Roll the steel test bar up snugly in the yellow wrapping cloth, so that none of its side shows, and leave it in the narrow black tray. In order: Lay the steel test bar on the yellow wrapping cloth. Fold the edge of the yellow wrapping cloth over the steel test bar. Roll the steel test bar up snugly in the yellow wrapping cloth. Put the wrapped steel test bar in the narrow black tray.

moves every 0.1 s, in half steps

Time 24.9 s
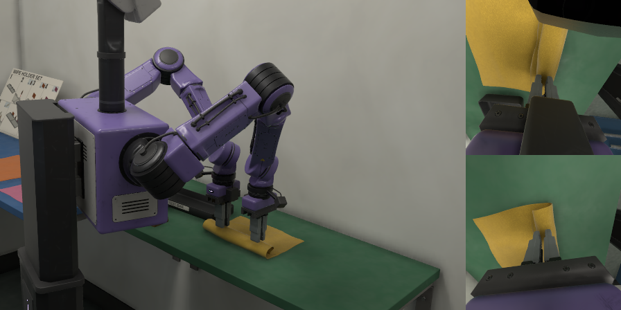C517 R528674626501600501431502428010e524557568 L503674648502600500432502427010e457566696

R496484493498500504507 L497482497500502506518
R477480475 L479478476
R456486453499500501493 L456484456500500503475e501478486
R444510443 L444510446500500500500e514488477
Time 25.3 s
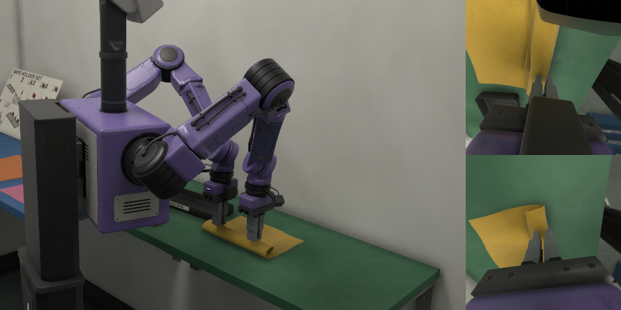C517 R524671621500600500431500428010e523554565 L499671644500600500431500427010e457564695

R451534447 L449536452
R469554466 L469556468
R487560485 L487560485
R496546496 L497544497
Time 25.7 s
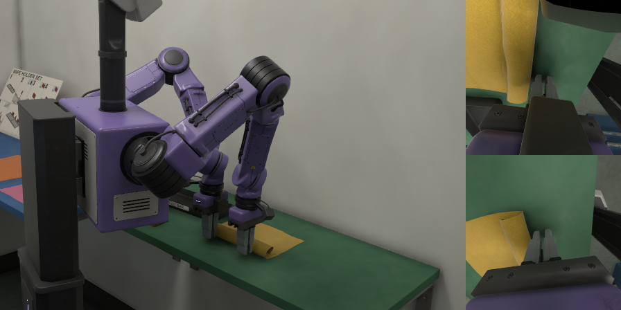C517 R519679616500600500431500428010e522553569 L494679639500600500431500427010e461565690

hold
hold
hold
hold
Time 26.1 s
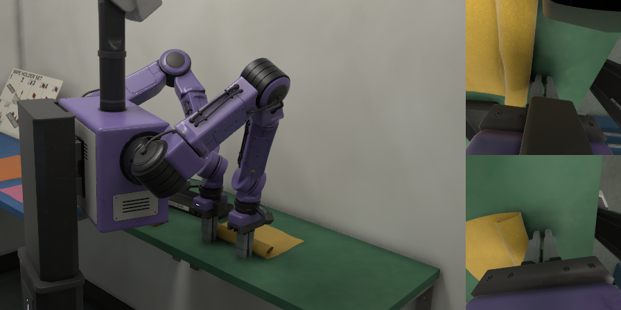C517 R518681616500600500431500428010e522555571 L494681639500600500431500427010e463567690

hold
R509498510 L509498510
R517494522e513512494 L517494522
R524484530 L524484530
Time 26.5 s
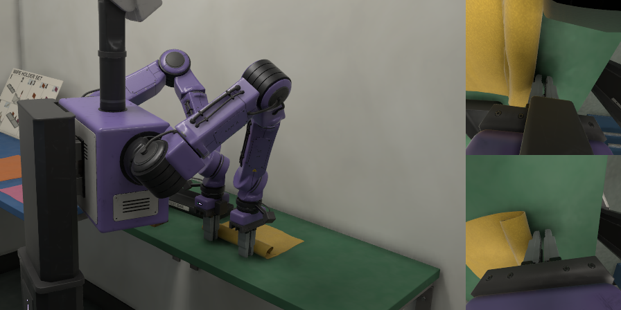C517 R520681618500600500431500428010e523556571 L495680641500600500431500427010e462567691

R529476533 L529476533e481502527
R531470534 L532472533
R533470535 L533472535
R533474537 L535476536
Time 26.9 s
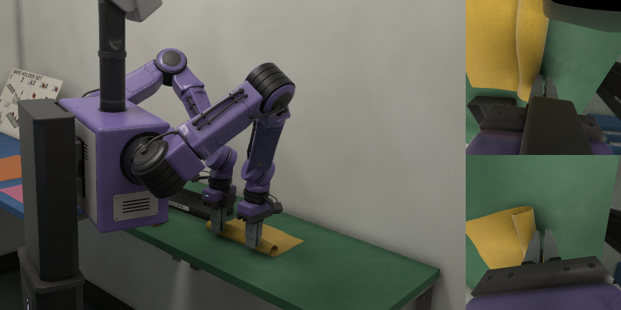C517 R525676623500600500431500428010e525557569 L500676647500600500431500427009e459567695

R537482539 L537480539
R540488542 L540488542
R541494544 L540496542
R541500544 L541502544e497520518
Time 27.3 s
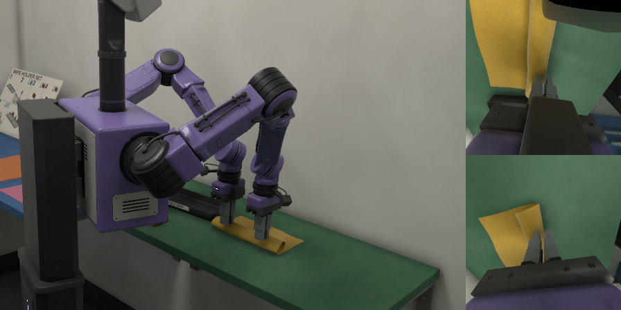C517 R531674630499600500431500428010e526560570 L507673653500600500431500427010e457567697

R540502542 L539502541e499522517
R537502539 L537504539
R535504536 L535504536
R525504526 L524504527
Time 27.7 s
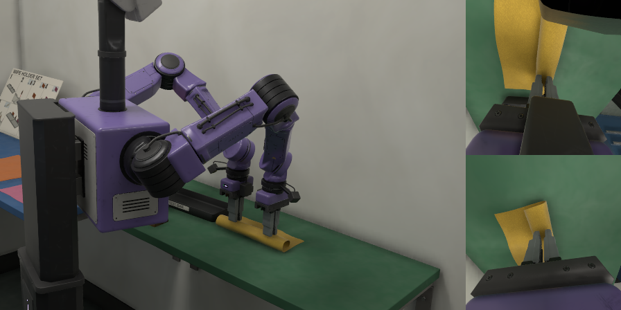C517 R537673637499600500431500428010e528564573 L513673660500600500431500427010e457571700

hold
hold
hold
hold
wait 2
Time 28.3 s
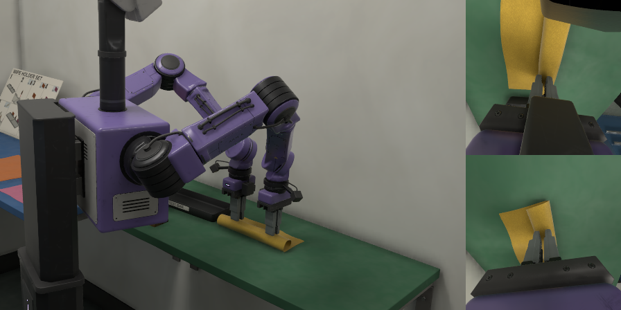C517 R539673638500600500431500428010e528565574 L514673661500600500431500427010e457571700

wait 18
R497490497 L499490496
R492478491 L492478491
R473476473 L473476470
R453484450e491464465 L453486450e494474490
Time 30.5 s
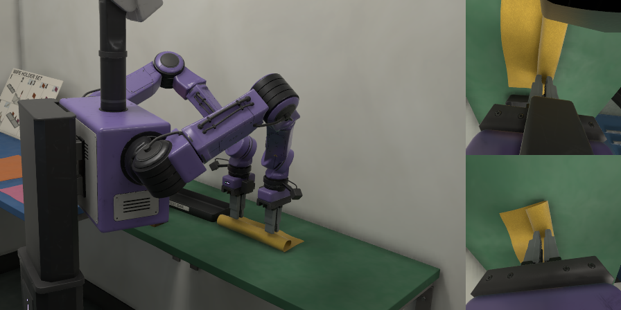C517 R538672637500600500431500428010e527562572 L513671660500600500431500427010e456569700

R447510443 L447510443e505486485
R452534449 L452534449
R469554468 L471552470
R488558487 L488558489
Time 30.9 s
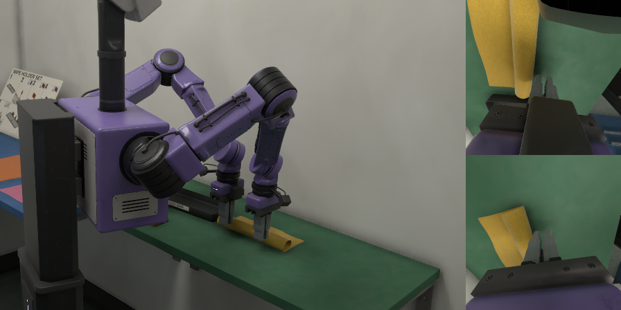C517 R530675628500600500431500428010e526560569 L505675651500600500431500427010e458568697

R507544507 L507544507
R521520521 L519522521
R527494530 L528494529
R532476533 L529476533e486504518
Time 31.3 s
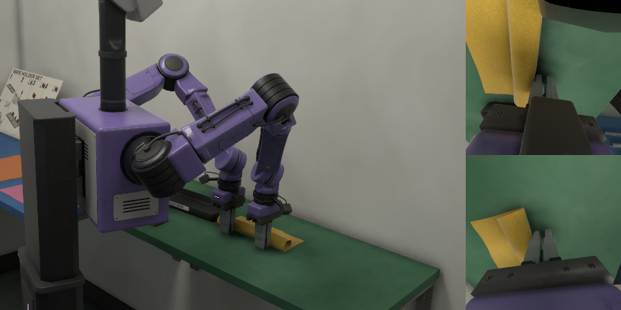C517 R532680630500600500431500428010e528564573 L507680654500600500431500427009e459571697

R535470536 L535468536e485502519
R537470539 L537470539e486504518
R540476542 L541478544e494508514
R540484542 L541484544e497510511
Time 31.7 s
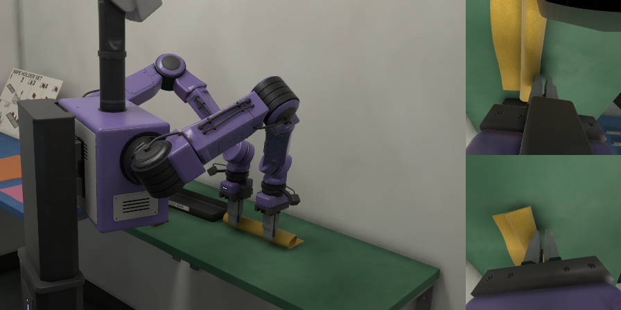C517 R538675636500600500431500428010e528565573 L513675660500600500431500427009e457572700

R533490537 L536492538e499512508
R525492528 L527496527
R508484509 L508486509
R492478491 L491478490
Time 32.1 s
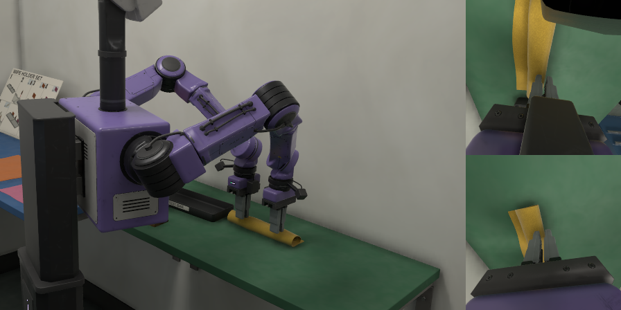C517 R542673641499600500431500428010e529568575 L518673665500600500431500427010e457573701

R471490467 L469490468
R457516455 L456516453
R464544462 L463546461e515510490
R483560481 L481560482
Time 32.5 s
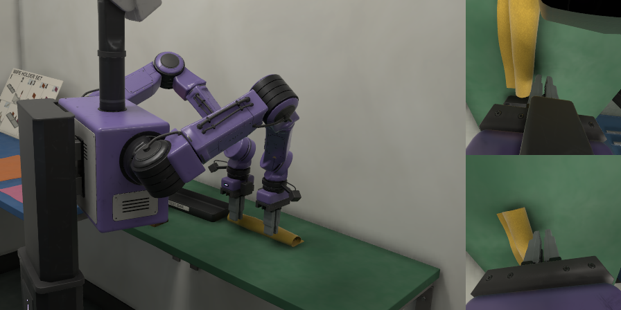C517 R537674636500600500431500428010e528564573 L512674659500600500431500427010e457570699

R504550504 L505550506
R520528520 L521526524
R528496531 L528498531
R529476533 L532474533
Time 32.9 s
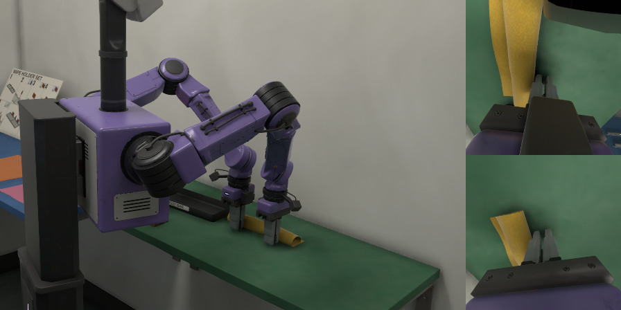C517 R539680638499600500431500428010e529568576 L514680661500600500431500427010e459574700

R533468535 L535466536
R536470538 L540468542
R540476542e505524512 L543476545e497512511
R541482544 L545484548
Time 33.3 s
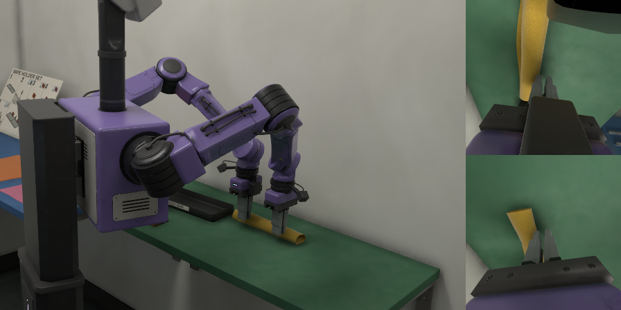C517 R544675644499600500431500428010e529570578 L520674667500600500431500427009e458574701

R543492545 L544494547
R541500544 L543502545
R537504539 L535506536
R529506530 L527506527
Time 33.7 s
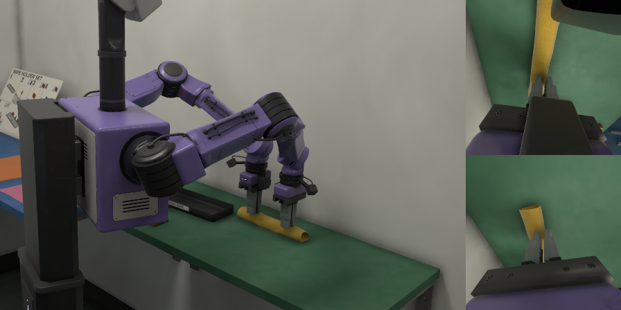C517 R551673651500600500431500428010e529576582 L527673675500600500431500427010e459577702

R519504518 L516504515
R512502511 L508502506
R505498506 L504490499
R504492499500500500505 L507480493500500500528
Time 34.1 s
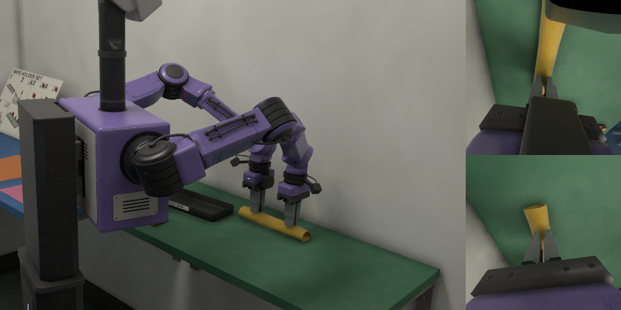C517 R554673653499600500431500428010e529578584 L529673677500600500431500427010e459578701

R510474481 L529474472
R520458456500500500509 L551478452500500500540e538510458
R534448427 L565486437500500500520e550522445
R542450406500500500506 L563492436e549526443
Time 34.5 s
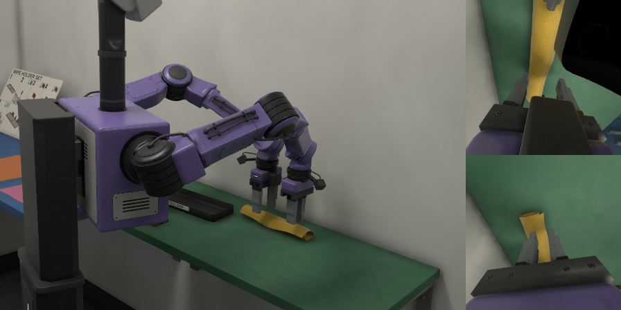C517 R556668648500600500431500428024e530574578 L536669671500600500431500427058e464579696

R545454404 L545496455
R538460413
R525472441 L507498493
hold
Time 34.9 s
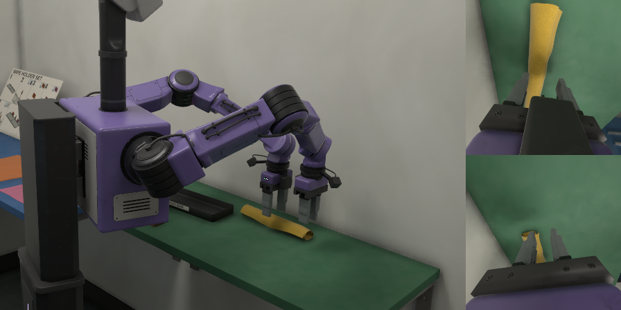C517 R563661633500600501431500428030e532567565 L541669665499600500431500427058e468581691

hold
hold
hold
hold
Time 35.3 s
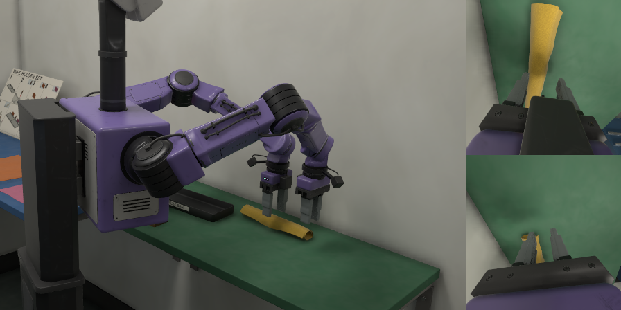C517 R564660632500600500431500428030e532567564 L541669665500600500431500427058e468581691

L509510510
L517524519
L519542521
L513552515
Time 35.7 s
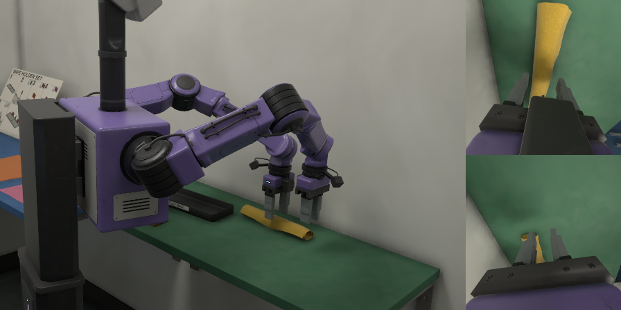C517 R564660632500600500431500428030e532567564 L544673668500600500431500427058e469584690

L507554507
L501548501
L499532499
L500516500
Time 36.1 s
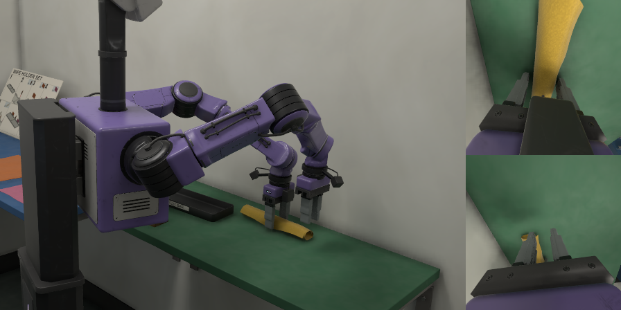C517 R564660632500600500431500428030e532567564 L544680668500600500431500427058e471589689

hold
hold
L500500500
L500500500500500500460
L500500500500500500460
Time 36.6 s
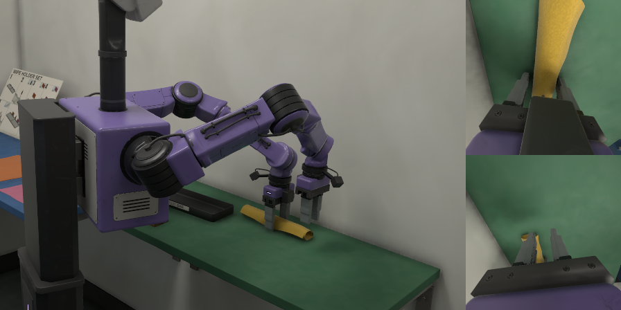C517 R564660632500600500431500428030e532567564 L544681668500600500431500427049e471590689

L500500500500500500460
L500500500500500500490
L500494500500500500490
L500482500500500500490
L500462500
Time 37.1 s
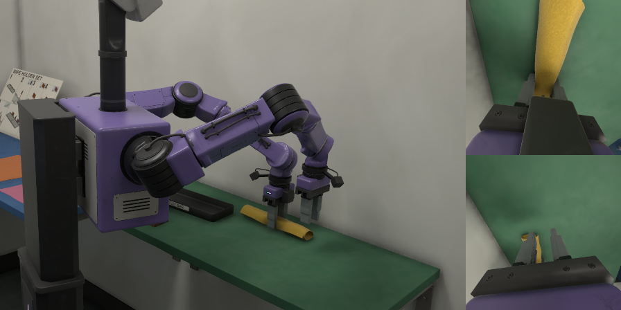C517 R564660632500600500431500428030e532567564 L544680668499600500431500427034e471590689

L499436501e488466511
L487418506e477454523
L464406516
L436420533500498500500
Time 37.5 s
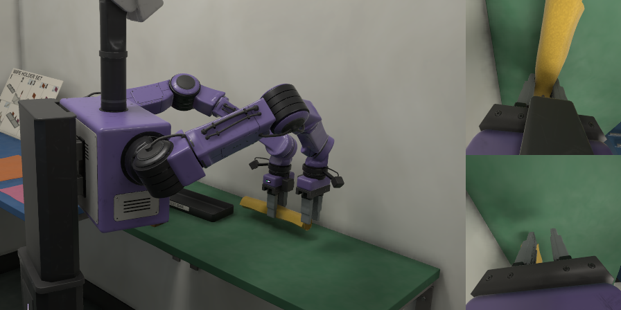C517 R564660632499600500431500428030e532567564 L543670669500600500431500427034e468583692

L408446550501496501500
L387474563501494501500e413448577
L377488566
L374494569500494503500
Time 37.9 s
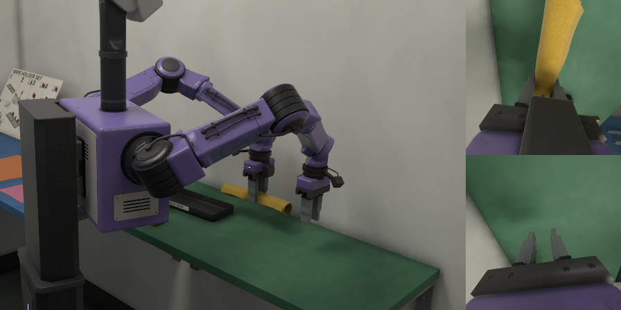C517 R564660632499600500431500428030e532567564 L526664679500600500433501426034e454573704

L376496568
L376496568500494503500e387484563
L376496568501494501500
L374496569
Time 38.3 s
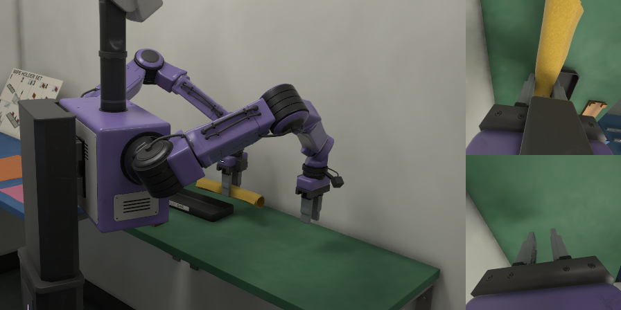C517 R564660632499600500431500428030e532567564 L506664690500600500436500423034e436570715

L374494569501496501500
L376496568501496501500e363518539
L379500565500494503500
L396514555
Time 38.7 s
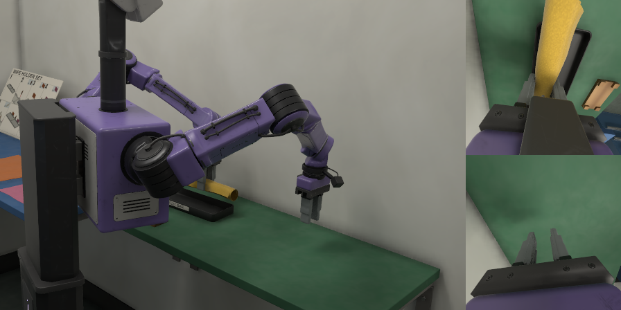C517 R564660632499600500431500428030e532567564 L486664702501600500438500422034e413572722

L427530538
L459534520501498501500
L483522507
hold
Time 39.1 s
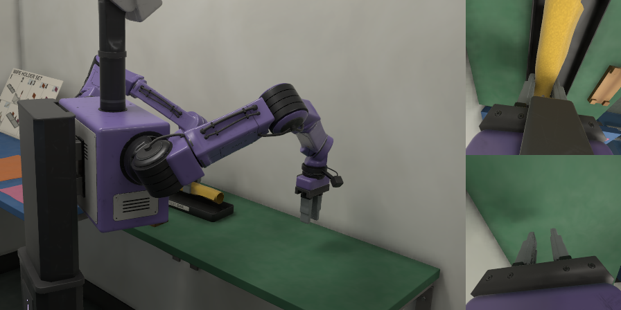C517 R564660633500600500431500428030e532567564 L476670707500600500439500421034e403577724

hold
hold
hold
hold
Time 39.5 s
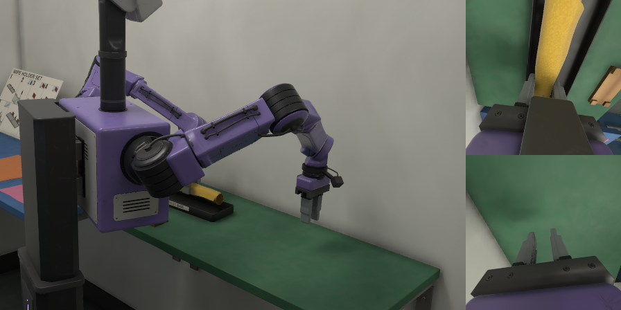C517 R564660632500600500431500428030e532567564 L476670707500600500439500421034e403577724

hold
L499506499
L496518496
L493530493
L494532490
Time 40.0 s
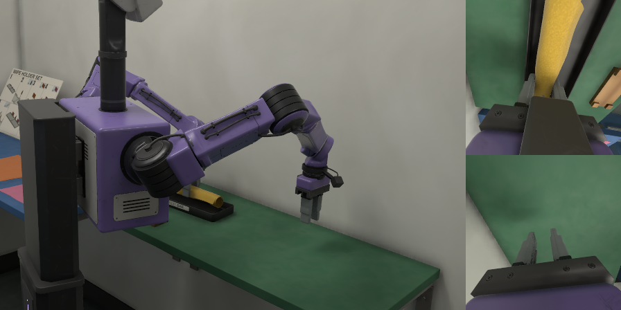C517 R564660632500600500431500428030e532567564 L476674706500600500439500421034e405578724

L491528487
L488520484e503514503
L490514485
L492510488
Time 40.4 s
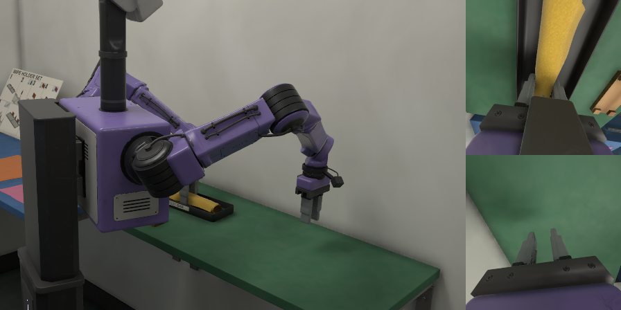C517 R564660632500600500431500428030e532567564 L474679704500600501439500421034e406579725

hold
L496504496
L497504497
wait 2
L497508497499500501517
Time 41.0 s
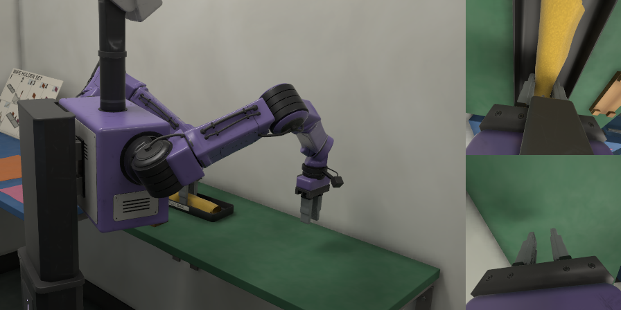C517 R563660632500600500431500428030e532567564 L474679704500600501439501421034e406580725

hold
L499506499
L500494500
L499478501
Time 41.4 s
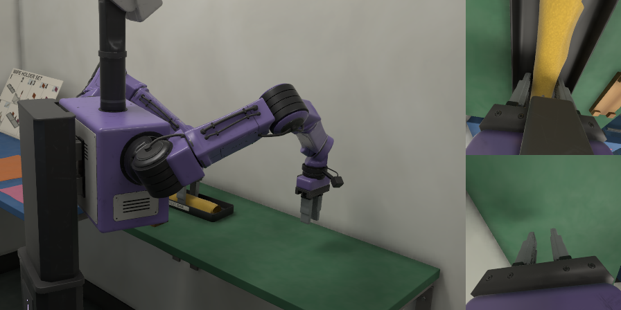C517 R564660632500600500431500428030e532567564 L474680704499600500439500421051e406580725

L497458500
L496432496
L491412490
L480400478e443486489
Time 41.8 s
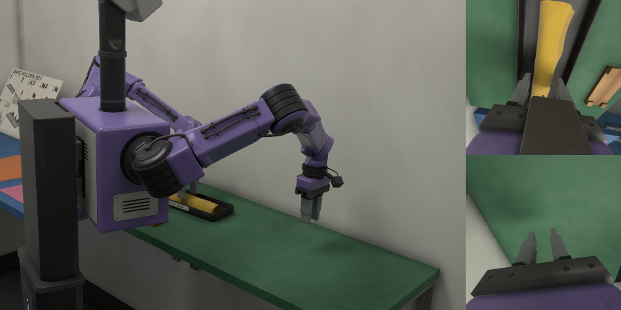C517 R564660632500600500431500428030e532567564 L473670703500600500439500421051e401577724

L468400464
L460408458
L461422459e447510491
R500500500 L473448473
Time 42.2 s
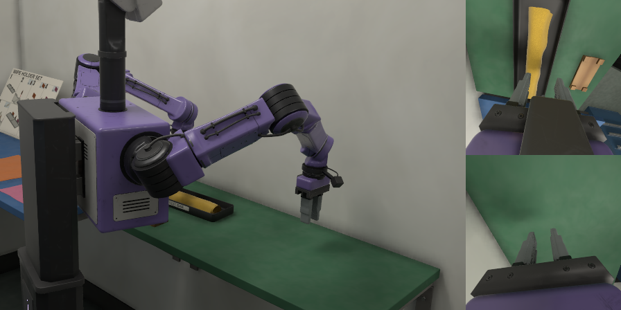C517 R563660632500600500431500428030e532567564 L468655697500600500439501421051e391577722

L487474485
hold
hold
L499500499
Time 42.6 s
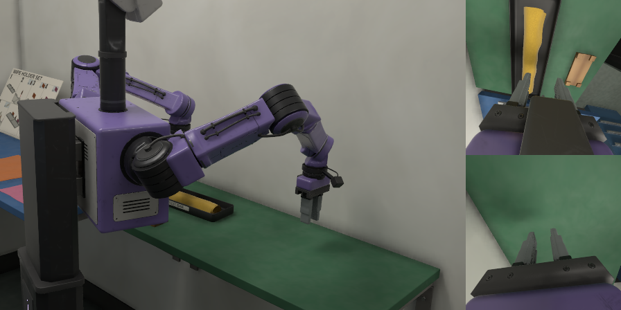C517 R564660632500600500431500428030e532567564 L466651695500600500439500421051e389578722

hold
hold
hold
hold
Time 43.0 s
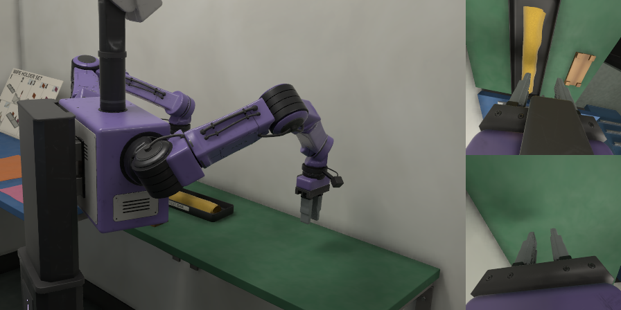C517 R563660632500600500431500428030e532567564 L466651695499600500439500421051e389578722

hold
hold
hold
hold
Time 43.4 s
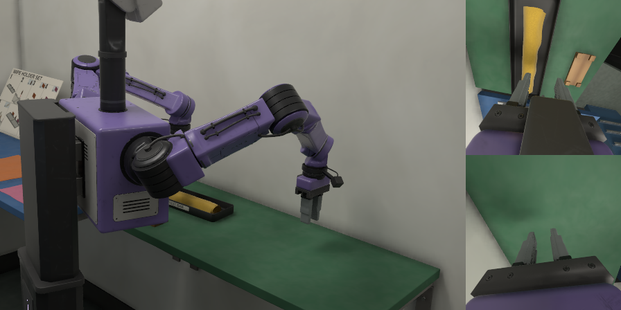C517 R564660632500600500431500428030e532567564 L466651695499600500439500421051e389578722

done
